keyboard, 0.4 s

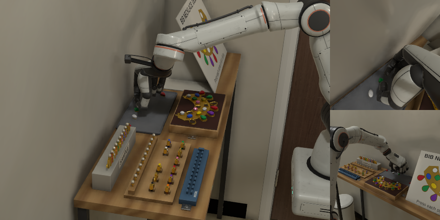R -56 812 1590, -17 99 -3, -21 0 98, 7, tips 24 46 154, 25 87 157, 9 62 105, -14 57 94, -30 55 85. Base. Camera 1685, 2 46 89, 100 -4 0

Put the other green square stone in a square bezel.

> a4 f10 e2 x1
